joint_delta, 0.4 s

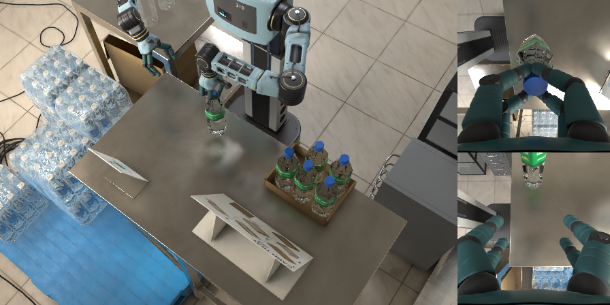R joints 55 79 -58 129 108 -66 43, 369 -167 256, 0 58 -82, 100 -1 0, 79, tips 19 -48 131, 19 48 131, -19 48 131, -19 -48 131. L joints 92 36 -88 121 -88 92 84, 369 76 258, 0 1 -100, 100 -1 0, 0, tips 21 3 127, 19 -8 129, -19 -4 128, -19 7 129. Torso joints 834. Base. Camera 1164 836 1840, -35 -31 -88, -59 80 -5

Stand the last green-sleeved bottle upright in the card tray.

R499502500502501501500501t500499500i500500500m500500500r500500500 L536497539493554540501500t497480486i500538468m500534470r500463469 B500500500
